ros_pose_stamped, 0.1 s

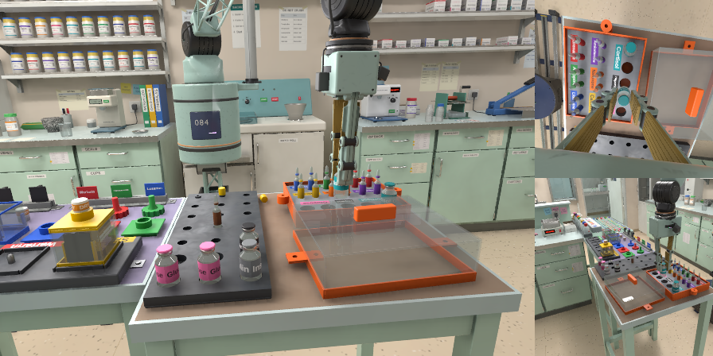R 894 355 109, -1 -2 -100, 100 -1 -1, 31. Base. Camera 1572 137 306, -96 8 -29, 9 100 -3
pose: {position: {x: 0.8944, y: 0.3552, z: 0.1093}, orientation: {x: 0.711, y: 0.703, z: -0.008, w: 0.002}}
gripper: {position: 0.0307}
base: {forward: 0.0000, left: 0.0000, turn_left: 0.000}

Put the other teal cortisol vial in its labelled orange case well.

pose: {position: {x: 0.8947, y: 0.4023, z: 0.1050}, orientation: {x: 0.711, y: 0.703, z: -0.002, w: 0.001}}
gripper: {position: 0.0269}
base: {forward: 0.0000, left: -0.0002, turn_left: 0.000}
